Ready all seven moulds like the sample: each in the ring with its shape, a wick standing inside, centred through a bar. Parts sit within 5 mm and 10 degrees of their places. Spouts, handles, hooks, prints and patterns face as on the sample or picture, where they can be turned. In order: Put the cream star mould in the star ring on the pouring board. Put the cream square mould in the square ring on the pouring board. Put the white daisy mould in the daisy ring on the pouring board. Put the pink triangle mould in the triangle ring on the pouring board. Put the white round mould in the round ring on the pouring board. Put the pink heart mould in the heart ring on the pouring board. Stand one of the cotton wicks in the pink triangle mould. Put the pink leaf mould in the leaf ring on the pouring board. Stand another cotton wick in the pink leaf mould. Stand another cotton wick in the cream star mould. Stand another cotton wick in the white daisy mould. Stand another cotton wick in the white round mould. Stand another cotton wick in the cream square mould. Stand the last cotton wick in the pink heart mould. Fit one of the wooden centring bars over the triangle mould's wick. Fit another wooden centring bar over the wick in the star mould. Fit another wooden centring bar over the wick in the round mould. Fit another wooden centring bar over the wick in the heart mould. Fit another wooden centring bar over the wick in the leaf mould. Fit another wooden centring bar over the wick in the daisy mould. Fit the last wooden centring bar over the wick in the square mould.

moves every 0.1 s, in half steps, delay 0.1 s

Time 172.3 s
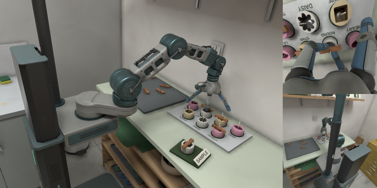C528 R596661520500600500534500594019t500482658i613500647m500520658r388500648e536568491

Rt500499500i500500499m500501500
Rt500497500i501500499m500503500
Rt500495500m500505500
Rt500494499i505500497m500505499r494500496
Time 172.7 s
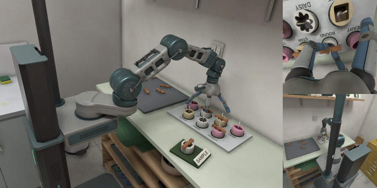C528 R596662520500600500534500594023t500480658i613500647m500522658r388500648e536569491

Ri508500494r491500493
Rt500498500i508500494m500500499r491500493
Rt500501500i506500495m500499500r494500495
Rr496500496
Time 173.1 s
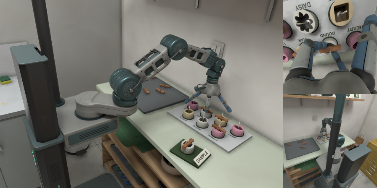C528 R596662520500600500535500594031t500475658i621500641m500525657r379500641e536569491

Ri502500498
hold
Ri501500499
R500496500
R500478500
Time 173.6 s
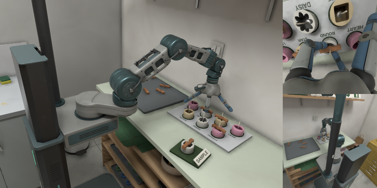C528 R596661520500600500535500594030t500476657i623500639m500524658r376500639e536569491

R498456501t500499500m500501500
R491432511
R478422525
R458442554
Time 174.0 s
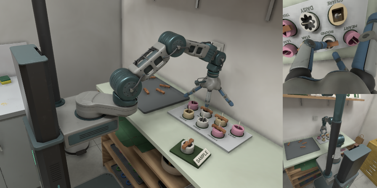C528 R594649522500600500535500594031t500475657i624500639m500525658r376500639e532563491

R438470577
R429490590
R427498591
R427500589e470494540
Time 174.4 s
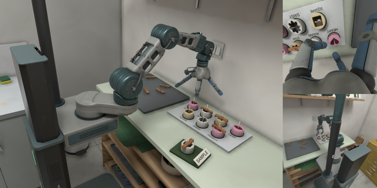C528 R580645540500600500535500594031t500475657i624500639m500525658r376500639e525558499

R427500591e470496540
R427500589e472496544
R427500591e473498548
R427500591e473502550
